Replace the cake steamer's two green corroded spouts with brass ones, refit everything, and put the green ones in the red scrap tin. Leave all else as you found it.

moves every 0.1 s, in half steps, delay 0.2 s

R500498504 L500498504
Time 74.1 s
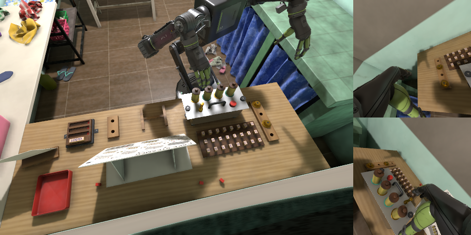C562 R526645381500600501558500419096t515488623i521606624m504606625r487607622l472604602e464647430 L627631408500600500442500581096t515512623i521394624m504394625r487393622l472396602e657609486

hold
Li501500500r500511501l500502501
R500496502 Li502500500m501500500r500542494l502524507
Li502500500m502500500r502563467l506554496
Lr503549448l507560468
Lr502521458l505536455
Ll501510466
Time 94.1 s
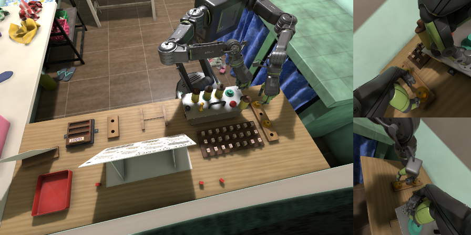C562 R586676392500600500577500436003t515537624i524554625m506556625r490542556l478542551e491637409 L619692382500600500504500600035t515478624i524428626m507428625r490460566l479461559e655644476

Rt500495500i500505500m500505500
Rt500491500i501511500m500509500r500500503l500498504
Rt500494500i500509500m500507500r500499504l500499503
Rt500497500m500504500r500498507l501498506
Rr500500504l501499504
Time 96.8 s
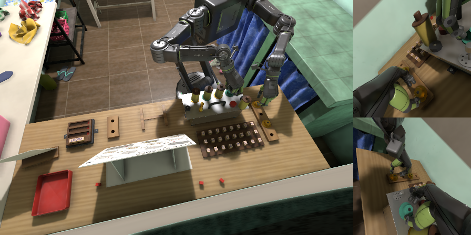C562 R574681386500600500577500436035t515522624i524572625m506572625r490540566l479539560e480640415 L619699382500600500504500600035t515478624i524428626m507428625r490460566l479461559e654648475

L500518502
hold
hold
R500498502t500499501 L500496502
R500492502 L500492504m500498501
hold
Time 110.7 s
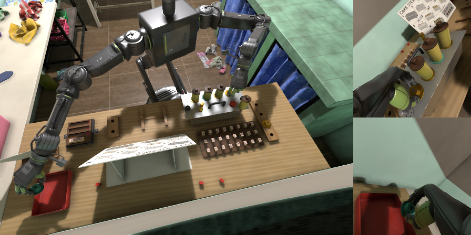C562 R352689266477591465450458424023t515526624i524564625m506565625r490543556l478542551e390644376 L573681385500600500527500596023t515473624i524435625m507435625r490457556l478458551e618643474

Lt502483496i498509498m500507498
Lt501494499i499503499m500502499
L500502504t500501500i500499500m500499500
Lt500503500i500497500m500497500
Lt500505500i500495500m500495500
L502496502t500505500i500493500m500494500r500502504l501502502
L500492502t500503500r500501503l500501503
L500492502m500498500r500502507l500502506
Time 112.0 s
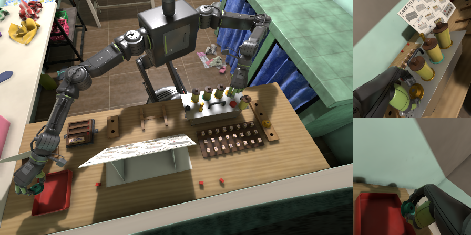C562 R352689266477591465450458424023t515526624i524564625m506565625r490543556l478542551e390644376 L573680385500600500527500596036t515479625i524427626m507428625r490459564l479461559e618643474

Lr500501501l500500501
L500498504r500501501
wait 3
R509514511 L502476504
R514534520 L507456505
R510550517 L526452517500492500500
R505554509 L548460529500484500500
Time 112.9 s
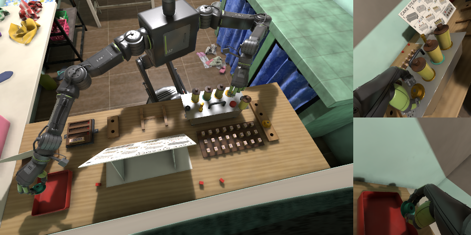C562 R354694267477591465450458424023t515526624i524564625m506565625r490543556l478542551e389645378 L574676385500600500527500596036t515479625i524427626m507428625r490460566l478461559e618641474

R504544504e514508486 L552472530500484500500e507484543
R502528504 L543482525500488500500
R502510502 L524492515500494500500
L509498507500498500500
hold
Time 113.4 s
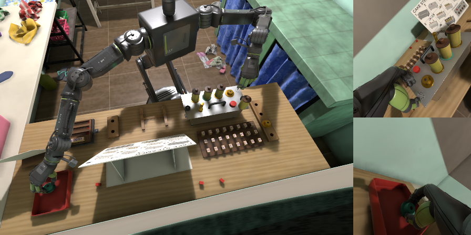C562 R355705268477591465450458424023t515526624i524564625m506565625r490543556l478542551e391647375 L585669391500600500515500599036t515479625i524427626m507428625r490460566l478461559e619638483

L500498502
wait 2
R500494504
R498494504
Rt501520494i499489496
hold
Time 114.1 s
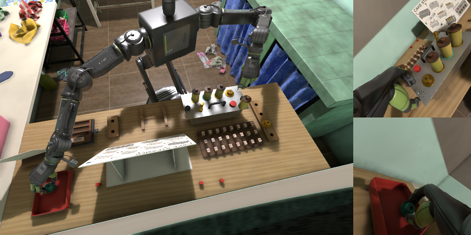C562 R354704268477591465450458424023t515526624i524564625m506565625r490543556l478542551e391647375 L585669391500600500515500599036t515479625i524427626m507428625r490460566l478461559e619638483

hold
hold
hold
hold
Rt501510498i499495499m500495498 L502510504t500495500i500506500m500505500
Rt501500500i500500501m500499500 L502524502
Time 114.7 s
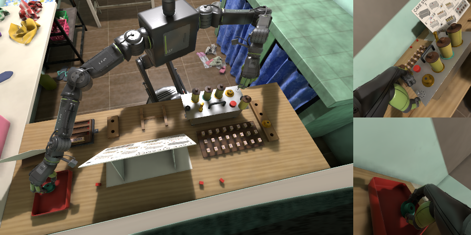C562 R354704268477591465450458424023t514526624i525563625m506565625r490543556l478542551e391647375 L585669391500600500515500599036t515479625i524427626m507428625r490460566l478461559e619638483

Rt500498500i500502500m500502500 L504530502t500495500i500505500m500505500
Rt500497500i500504500m500504500 L504526502t500495499i499503499m500502499
R502494504t500494500i500509500m500509500r500499502l500499501 L502514504t499500500i500501500m500501500
R502492504i499508500r500496504l501497503 Lt499500500
R500492504t501498500r500499505l500499504
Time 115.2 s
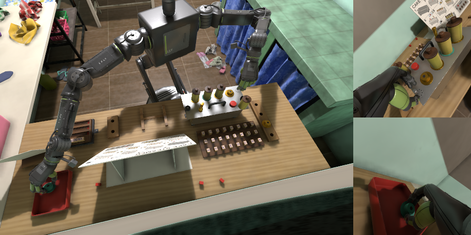C562 R354704268477591465450458424030t514522624i525567625m506568625r490543556l478542551e391647376 L585675391500600500515500599023t515472624i524434625m507434625r490460566l478461559e620641484

R500492504i499502500r500499503l500499503 L500498502
Rr500501504l500501504
hold
Rr500501503
Rr500500502l500500501
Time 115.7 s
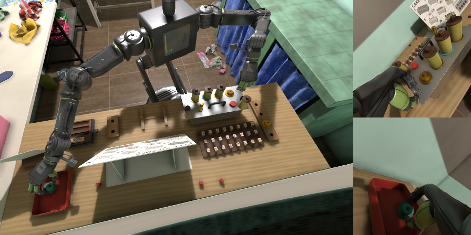C562 R355703269477591465450458424040t515519624i524574625m506575625r490541562l478540557e390647376 L585676391500600500515500599024t515473624i524434626m507434625r490460566l478461559e620641484

hold
R502494504t500494500i500506500m500506500r500499501 Lt500495500i500506500m500505500
R507476511t500493500i500508500m500507500r500499501l501499501
R513454521t500494500 L500500502t500495500i500506500m500505500
R516434530 Lt500496500i500506500m500505500
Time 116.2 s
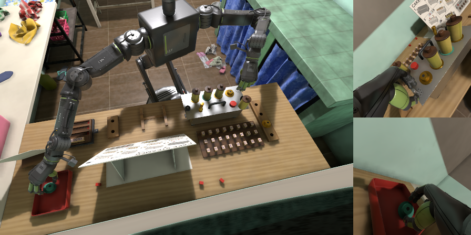C562 R355702269477591465450458424049t515515624i524579625m506579625r490541565l478540558e389646378 L585676391500600500515500599016t515469624i524438626m507437625r490460566l478461559e620641484

R523424538502498500500l500500501 Lt500496500m500505500
R532422549504490498500 Lt500496500
R539422556507484495500 Lt500496499i499503499m500502499
R539422558509480495500 Lt501493497i499505498m499504498r500500498l501500498
R541424560510480497500 Lr500500497
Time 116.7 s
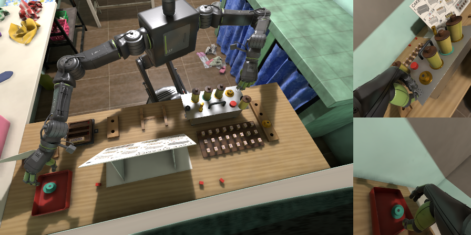C562 R363682280480592466454460420055t515512624i524582625m506582625r490540566l478539560e377642393 L585676391500600500515500599006t515464625i524444626m507443626r490460566l478461559e620641484

R545426561510480497500 Lt500493498m500504498r500500497l501499497
R547426561509478495500e485510540 Lm500504498r500500497
R552430562511478495500 Lr500500497l501500498
R558438562511478495500 Lr500500497l500500498
R566446563511476495500
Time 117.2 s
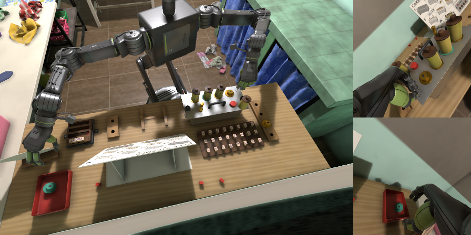C562 R375662297489595471470469410055t515512624i524582625m506582625r490540566l478539560e372644405 L585676391500600500515500599003t515463624i524446625m506443625r490460561l479460556e620641484

R570454562514474496500 Lr500499497l500500498
R576462562516470498500
R581470559516468500500e502502496 Ll500499498
R587478556516468500500e505504487
R589484556516468500500 Lr500499499
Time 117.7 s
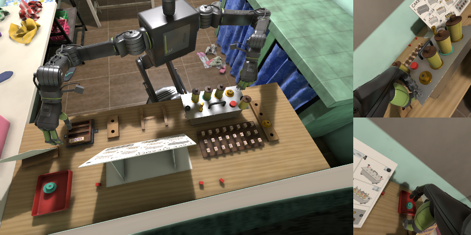C562 R394651315496598481494480402055t515512624i524582625m506582625r490540566l478539560e370644409 L585676391500600500515500599003t515463624i524446625m506443625r490459558l478460553e620641484

R591488556514468500500 L502500502
R591490556514468498500
R591490554516468498500
R587490552516470500500
R572492544512476501500
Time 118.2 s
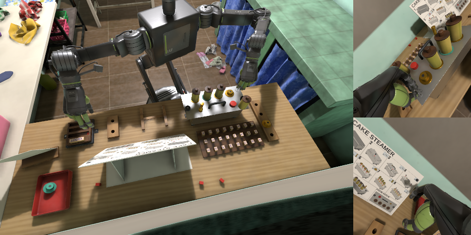C562 R418648330500600493523493403055t515512624i524582625m506582625r490540566l478539560e372643405 L585676391500600500515500599003t515463624i524446625m506443625r490458557l478459552e620641484

R552494532508482499500
R530496519506490499500
hold
Lt499494498r499499499l500499499
hold
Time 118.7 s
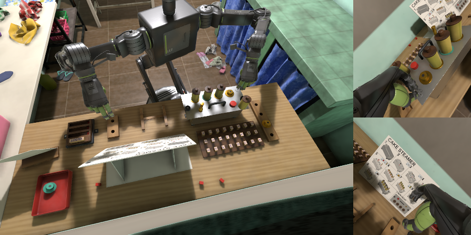C562 R430647338499600500536500407055t515512624i524582625m506582625r490540566l478539560e374642400 L585676391500600500515500599003t515463624i524446625m506443625r490458557l478459552e620641484

hold
hold
hold
R502500500
hold
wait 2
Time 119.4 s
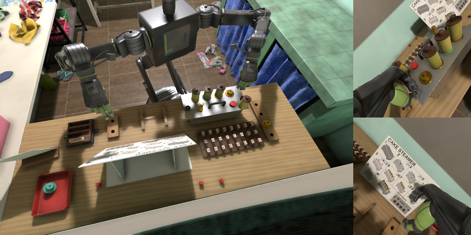C562 R430647338500600500536500407055t515512624i524582625m506582625r490540566l478539560e374642400 L585676391500600500515500599003t515463624i524446625m506443625r489458556l478458551e620641484

L500474500
L494448499
L473434489500508500500
L453436477500514500500
L447452474500516500500
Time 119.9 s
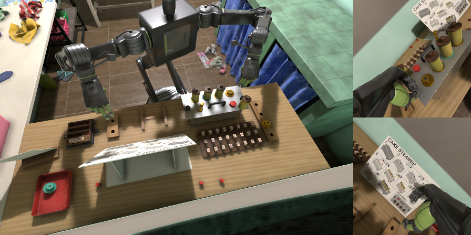C562 R430647338500600500536500407055t515512624i524582625m506582625r490540566l478539560e374642400 L583667390500600500517500598003t515463624i524446625m506443625r489458556l478458551e619638480

L451472478500514500500
L473486489
L494496499
hold
Lt498494498
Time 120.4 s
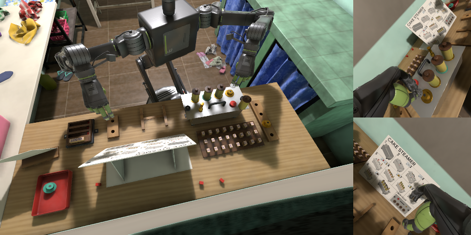C562 R430648337500600500536500407055t515512624i524582625m506582625r490540566l478539560e374642400 L573660385500600500526500596003t515463624i524446625m506443625r489458556l478458551e617634471

hold
L500500502500502500500
hold
L500498502
hold
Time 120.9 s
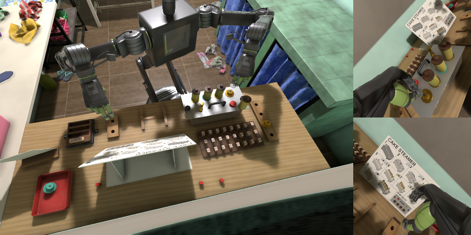C562 R430648337500600500536500407055t515512624i524582625m506582625r490540566l478539560e374642400 L573660385500600500527500596003t514463624i524447625m506443625r489458556l478458551e617634471

hold
L502514502
L502528500
L502534500
L502532500
L502530502e500506504
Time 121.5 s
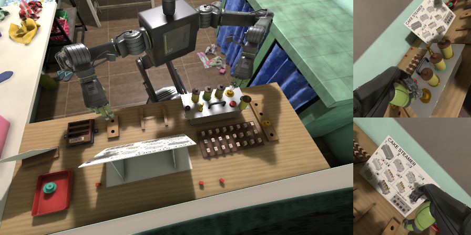C562 R430647337500600500536500407055t515512624i524582625m506582625r490540566l478539560e374642400 L573665385500600500527500596003t514463624i524447625m506443625r489458556l478458551e618637471

L502522502
L502514502
L500510502
L500504502t500495499i499502500m500505498
hold
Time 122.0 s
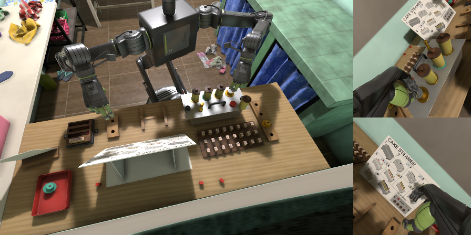C562 R430647337500600500536500407055t515512624i524582625m506582625r490540566l478539560e374642400 L573671385500600500527500596003t514463624i524447625m506443625r489458556l478458551e618638472

hold
hold
L502500502t500495498i500501499m500504498
Lt500498500i500501500m500501500
Lt500501500i500499500m500499500
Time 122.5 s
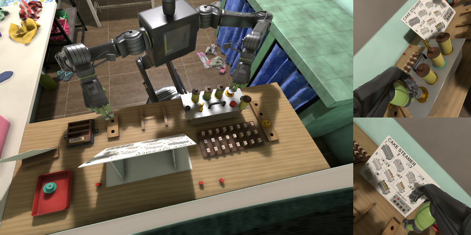C562 R430647337500600500536500407055t515512624i524582625m506582625r490540566l478539560e374642400 L573671385500600500527500596004t514463624i523447625m506443625r489458556l478458551e618639472

L500500502t500503500i500497500m500497500
Lt500505500i500494500m500495500
Lt501509500i500487500m500491500r500500503l501502502
Lt501506500i500490500m500494500r500501504l500501503
Lr500502507l501502505
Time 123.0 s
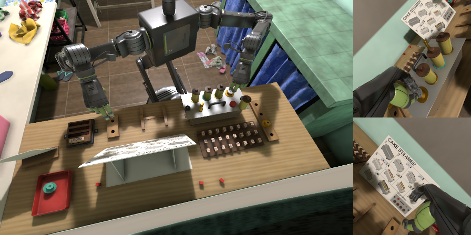C562 R430647337500600500536500407055t515512624i524582625m506582625r490540566l478539560e374642400 L573671385500600500527500596016t514469624i524440625m506437625r490458557l478459552e618639472

Li500499500l500501503
Lr500499503
L502494502t500506500i500494500m500494500r500500502l500500502
L502474500t500516500i500484500m500484500r500500502
L505452495500498500500
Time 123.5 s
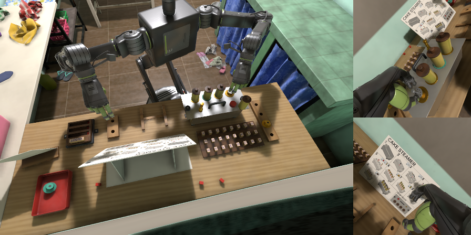C562 R430647337500600500536500407055t515512624i524582625m506582625r490540566l478539560e374642400 L573671385500600500527500596026t515474624i524433625m506432625r490459564l478460557e618639472

L517444476500490500500r500501501l501500502
L531446454500480500500
L545462434500472500500
L551478423500468500500
L546488432498472500500
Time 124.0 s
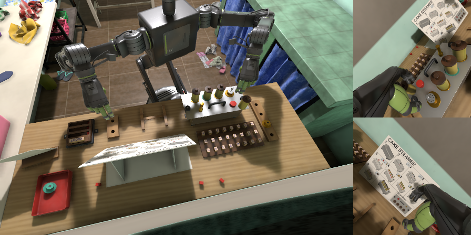C562 R430647337500600500536500407055t515512624i524582625m506582625r490540566l478539560e374642400 L579659375500600500514500599055t515488624i524418625m506418625r490460566l479461559e615633464

L534492450498478498500
L519494474
hold
L502498504
hold
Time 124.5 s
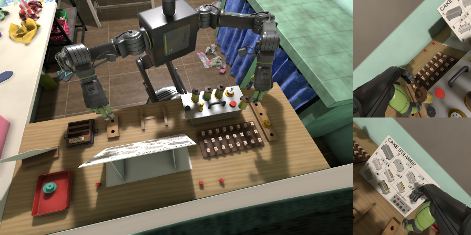C562 R430648337500600500536500407055t515512624i524582625m506582625r490540566l478539560e374642400 L586657363500600500498500600056t515489624i524418625m506418625r490460566l479461559e612631456

hold
hold
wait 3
L500516504
L500534504
L500546502
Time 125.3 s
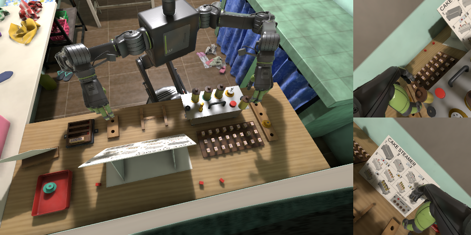C562 R430647337500600500536500407055t515512624i524582625m506582625r490540566l478539560e374642400 L586657363500600500498500600056t515489624i524418625m506418625r490460566l479461559e612631456

L500550502
L500546504
L500540504
L500522504e503506506
L500506504e500496500
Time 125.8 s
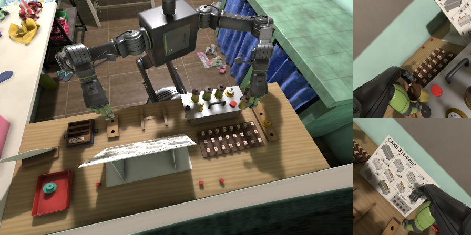C562 R430648337500600500536500407055t515512624i524582625m506582625r490540566l478539560e374642400 L586670363500600500498500600056t515489624i524418625m506418625r490460566l479461559e613638458

hold
hold
L500498502t500494500i500505500m500505500
hold
L502500502t500495500i500505500m500505500
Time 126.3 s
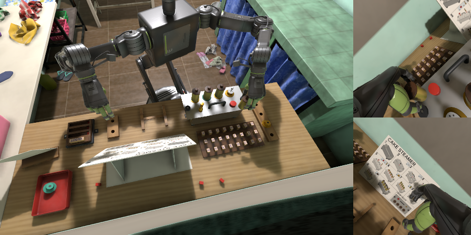C562 R430648337500600500536500407055t515512624i524582625m506582625r490540566l478539560e374642400 L586672364500600500498500600053t515487624i524419625m506419625r490460566l479461559e614637458

Lt500496500i500505500m500505500
Lt500496500i500505500m500505500
Li500504500m500505500
Lt500496500i500504500m500505500
Lt500499500i500504500m500505500
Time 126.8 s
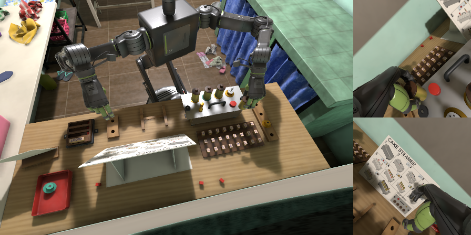C562 R430648337500600500536500407055t515512624i524582625m506582625r490540566l478539560e374642400 L586672363500600500498500600038t515480624i524427625m506428625r490460566l479461559e614637458

Li500499500m500501500
Lt501491498i500502499m500503498l500500499
Lt501482496i499506498m500506497r500500497l500500497
Lt502478495i499510498m500510497l501500497
Lt501480495i499510498r500500497
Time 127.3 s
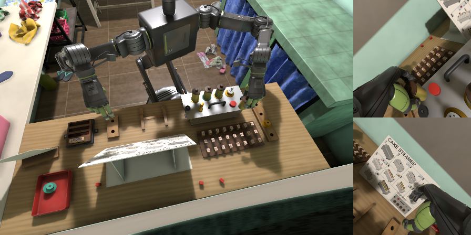C562 R430648337500600500536500407055t515512624i524582625m506582625r490540566l478539560e374642400 L586672363500600500498500600035t515478624i524429625m506429625r490460565l478461558e614637458

Lt501480495i499511498m499511497r500500497l501499498
Ll501499498
Lr500500497l500500498
Lr500499497l500500498
hold
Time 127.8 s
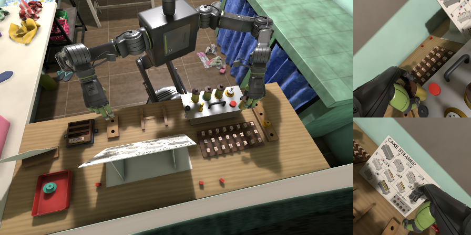C562 R430648337500600500536500407055t515512624i524582625m506582625r490540566l478539560e374642400 L586672363500600500498500600033t515478624i524430625m505430625r490460560l479460554e614637458

Lr500499498l500499498
hold
hold
Lr500499499l500499499
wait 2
L498476504m501511496r500499499
L497454508
L485442524500508500500
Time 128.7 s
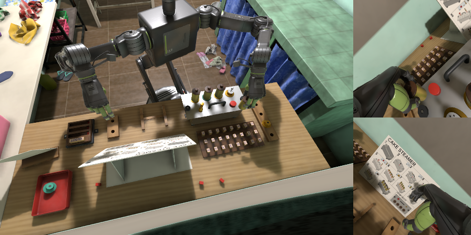C562 R430648337500600500536500407055t515512624i524582625m506582625r490540566l478539560e374642400 L586672364500600500498500600033t515478624i524430625m505430625r490458557l478458551e614637458

L473438545500518500500
L465438561500524500500
L460442567500526502500
L458446569500528502500
L461458565500526500500
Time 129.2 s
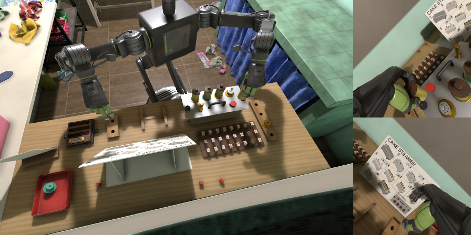C562 R430648337500600500536500407055t515512624i524582625m506582625r490540566l478539560e374642400 L580657374500600500512500599033t515478624i524430625m506430625r490458556l478458551e615631464

L475510543500516500500
L490558519
L499570506502502502500
L502552502e503516508
L500528502
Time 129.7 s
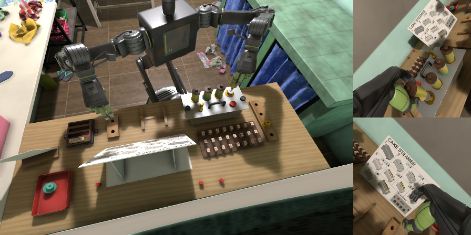C562 R430647338500600500536500407055t515512624i524582625m506582625r490540566l478539560e374642400 L572658385500600500527500596033t515478624i524430625m506430625r490458556l478458551e617635470

L500506502
hold
L502498502
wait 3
L502500502
hold
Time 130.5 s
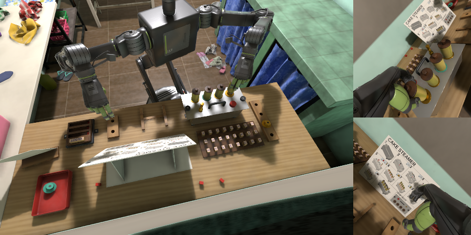C562 R430647337500600500536500407055t515512624i524582625m506582625r490540566l478539560e374642400 L573664385500600500527500596033t515478624i524430625m506430625r490458556l478458551e617635471

hold
L502498502
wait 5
L502506502
L504512500
L504516500
L502518502
